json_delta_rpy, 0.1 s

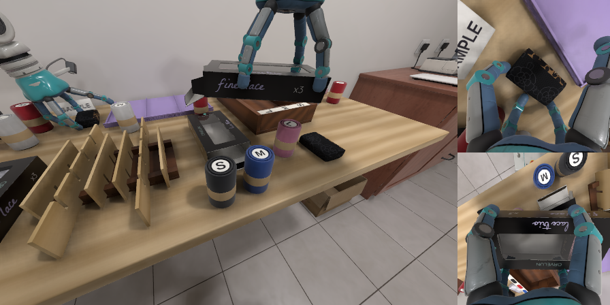R 440 -60 160, 1 2 -100, 71 70 3, 126, tips 0 -72 122, 72 0 122, 0 72 122, -72 0 122. L 545 446 18, 17 -14 -97, 53 -82 21, 105, tips 0 97 106, 54 0 123, 0 -22 123, -37 0 124. Base. Camera 163 3 213, 78 3 -62, 4 -100 0

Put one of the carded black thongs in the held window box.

{"right": {"grip": 0.93}, "left": {"position": {"x": 0.0, "y": 0.0, "z": 11.2}}}
